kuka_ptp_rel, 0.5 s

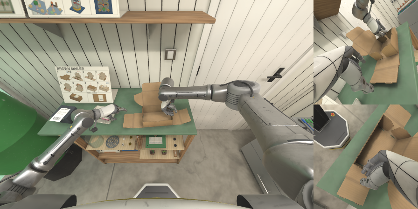R joints 70 32 -83 92 75 -82 -17, 605 -121 85, -1 -69 -72, -3 72 -69, 14, tips 16 35 134, 25 66 135, 7 66 135, -11 66 131. L joints 5 45 -17 116 66 -42 -31, 577 253 93, 36 -26 -90, -52 74 -42, 52, tips 11 -5 134, 16 -99 136, 6 -47 80, -11 -44 71. Torso joints 859. Base. Head 0 48. Camera 133 2 696, 67 0 -74, 0 -100 0

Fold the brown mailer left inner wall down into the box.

R: PTP_REL {A1 0.07, A2 0.04, A3 0.05, A4 0.06, A5 0.08, A6 -0.07, A7 0.01}
R: GRIP(19.8)
L: PTP_REL {A1 -0.49, A2 -1.85, A3 -1.06, A4 -3.20, A5 0.79, A6 1.57, A7 -4.03}
L: GRIP(30.0)
L: SET_thumb({thumb_x 2.4, thumb_y -10.0, thumb_z 0.0})
L: SET_index({index_x 0.2, index_y 14.1, index_z -0.1})
SET_torso({t1 -1.1})
